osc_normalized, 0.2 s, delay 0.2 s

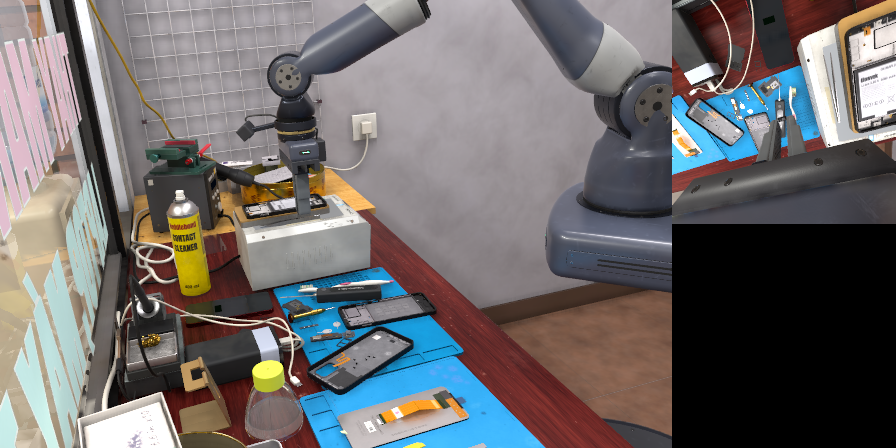R 561 239 185, 0 1 -100, 69 -72 -1, 11. Camera 36 1056 517, 46 -81 -36, -88 -47 -7

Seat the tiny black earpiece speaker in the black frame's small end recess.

[0.256, -0.099, 0.018, 0.013, 0.000, 0.014, 0.83]
